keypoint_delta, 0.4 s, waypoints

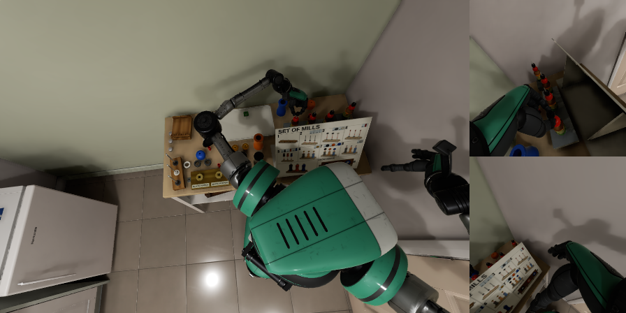R 433 631 216, -32 84 44, 90 13 42, 96, tips 15 -12 123, 21 106 124, 4 106 125, -13 107 122, -28 104 102. L 212 877 551, 5 95 -31, -99 0 -17, 4, tips 15 -34 124, 15 -63 125, 7 -44 65, -10 -42 58, -22 -41 53. Base. Camera 1070, -9 93 36, 100 9 0

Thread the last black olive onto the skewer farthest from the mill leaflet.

R500500500t500500500 L499517500504499501495500500t501492498i501508498m500500501r500500500l500500500 B500500500
